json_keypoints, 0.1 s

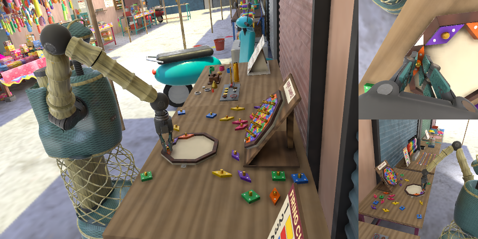R 634 -194 44, -1 0 -100, 86 51 -1, 15. Base. Camera 1219 -1226 707, -40 82 -41, 92 37 -15
{"arm": {"points": [635.3, -193.5, 164.0, 618.8, -202.5, 44.2, 648.9, -184.6, 43.9]}, "base": [0.0, 0.0, 0.000]}

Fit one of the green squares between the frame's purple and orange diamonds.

{"arm": {"points": [635.6, -194.7, 178.6, 619.0, -203.6, 58.7, 649.3, -185.7, 58.4]}}
